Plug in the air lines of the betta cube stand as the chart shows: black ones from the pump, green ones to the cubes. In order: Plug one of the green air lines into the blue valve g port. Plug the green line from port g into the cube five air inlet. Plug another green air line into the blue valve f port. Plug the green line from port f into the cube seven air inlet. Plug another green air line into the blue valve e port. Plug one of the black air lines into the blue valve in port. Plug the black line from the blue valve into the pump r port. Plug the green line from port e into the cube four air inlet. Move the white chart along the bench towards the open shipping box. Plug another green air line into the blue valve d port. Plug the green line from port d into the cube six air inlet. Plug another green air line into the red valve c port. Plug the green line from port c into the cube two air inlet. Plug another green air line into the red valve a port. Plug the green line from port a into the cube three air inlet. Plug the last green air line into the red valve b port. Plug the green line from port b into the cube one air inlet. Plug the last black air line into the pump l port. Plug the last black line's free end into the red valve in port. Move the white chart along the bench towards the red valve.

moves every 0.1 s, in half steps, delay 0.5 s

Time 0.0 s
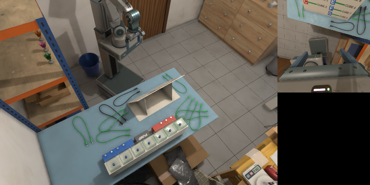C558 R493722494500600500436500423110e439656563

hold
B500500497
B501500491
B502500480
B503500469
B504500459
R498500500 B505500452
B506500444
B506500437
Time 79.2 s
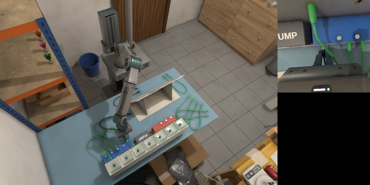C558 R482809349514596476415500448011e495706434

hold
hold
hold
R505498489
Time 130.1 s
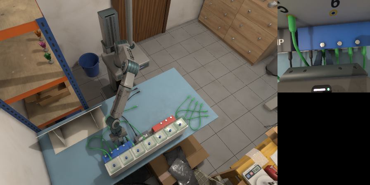C558 R474809339521592467415500448011e489711430

R501498498498500499509
hold
hold
hold
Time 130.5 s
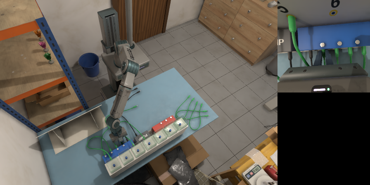C558 R474809339520592467415500448011e490711430

hold
hold
hold
hold
hold
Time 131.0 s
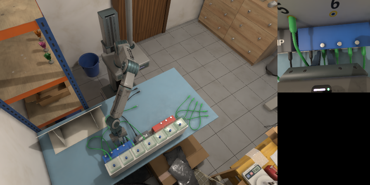C558 R474809339521592466415500448020e489711430

R501502503
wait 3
R498492504
R497480507
R494458517500494500500
R491438527500484500500
R492416540500472500500
R497408552500464500500e490430540
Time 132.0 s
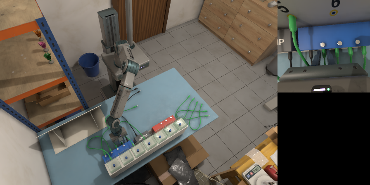C558 R475809340521592466415500448020e489710430

R510418567500460500500
R523438582502460501500
R539466599502462501500
R552486609500464500500
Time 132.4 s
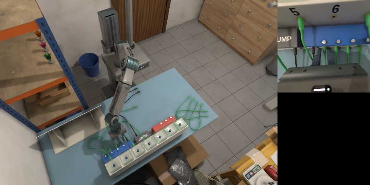C558 R473799344523592468419500441020e487700435

R559498613500464500500
R556502614502464501500e512450559
R553510612502460501500e509462551
R545520608502452501500e500472538
